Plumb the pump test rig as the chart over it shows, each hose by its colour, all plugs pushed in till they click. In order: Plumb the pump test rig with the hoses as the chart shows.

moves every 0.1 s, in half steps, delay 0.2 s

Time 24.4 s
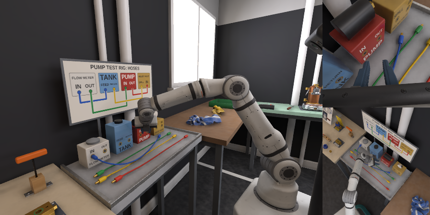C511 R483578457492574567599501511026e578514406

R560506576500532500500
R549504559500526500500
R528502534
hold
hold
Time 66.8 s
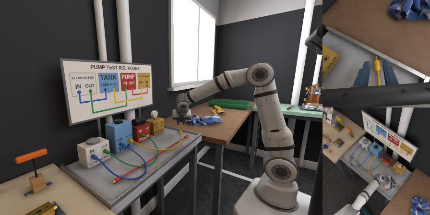C511 R535580497503576565600500495026e608502414

R499522510500498500500
R499546518500494500500
R499560520
R499556512502496500500
R500548508
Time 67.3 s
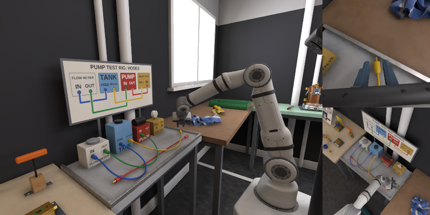C511 R535586500502576565600500497026e607502416

R502540502
R500522500
hold
R500500500
R500500500500500500474
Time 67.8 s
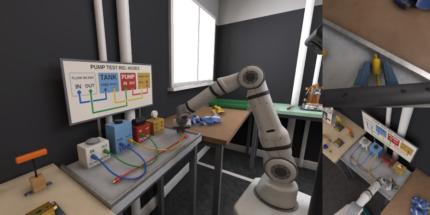C511 R535596501501575566600500498026e602504419

hold
hold
hold
hold
hold
hold
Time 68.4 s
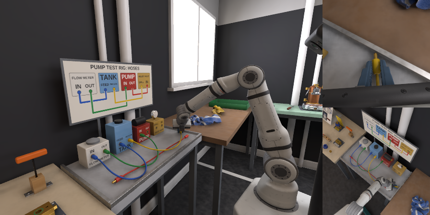C511 R535596501501575566600500498016e602504419

hold
R500474492500494500500
R499446482500490500500
R494424474500482502500
R484424471500476500500
R474444472500468500500
R466470474500464500500
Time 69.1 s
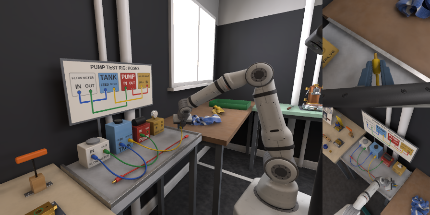C511 R535587498497575566600500505016e608502415

R461492478500462500500
R461496478500462500500
R461498480500464500500
R461498480500464500500
R461496478500462500500
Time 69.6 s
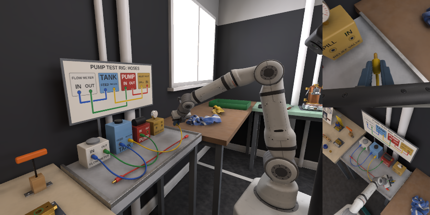C511 R525579491475575561592500538016e614500411

R461496476498462502500
R461498478498462502500
R461500480500462500500
R459508483500464500500
R456520493500468500500
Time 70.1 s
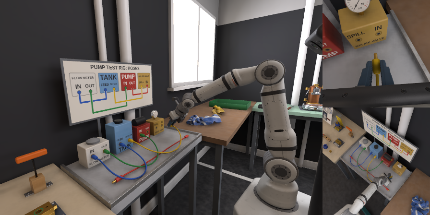C511 R515579485456575550575500566016e615500410

R460532506500476500500
R467534514500484500500
R481522511500492500500
R494508506500496500500
R500498500
